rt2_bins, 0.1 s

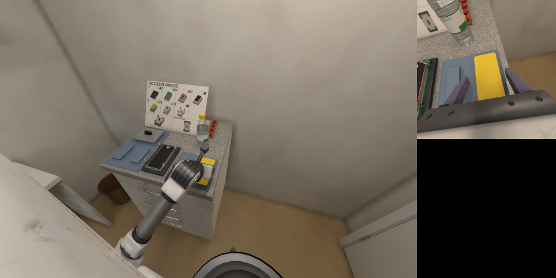R 588 243 64, 71 15 -69, 20 -98 0, 80. Base. Camera 246 39 554, 68 36 -64, 46 -89 0

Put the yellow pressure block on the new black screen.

0 128 127 128 128 128 128 69 128 128 128
